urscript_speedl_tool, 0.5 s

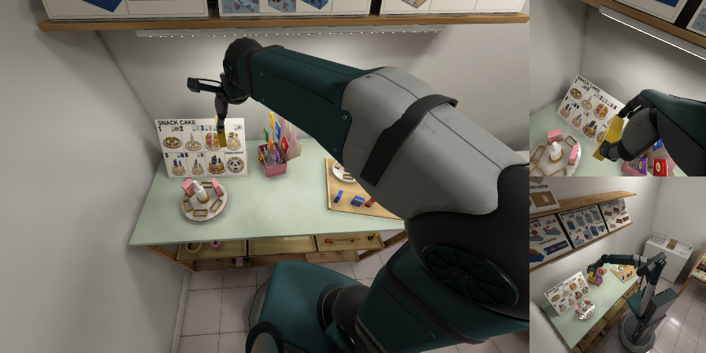R -133 321 439, -33 94 -5, -17 -1 99, 32, tips 15 14 124, 15 76 125, 7 45 64. Base. Head 19 54. Camera 774, 0 80 59, 100 0 0

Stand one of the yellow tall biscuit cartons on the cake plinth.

speedl(in_tool([0.149, -0.062, 0.158, 0.11, 0.01, -0.32]), a=5)
rq_move(212)
set_thumb([0.000, 0.000, 0.000])
set_index([0.000, 0.000, 0.000])
set_middle([0.000, 0.000, 0.000])
set_base([0.000, 0.000, 0.000])
set_head([0.00, 0.00])
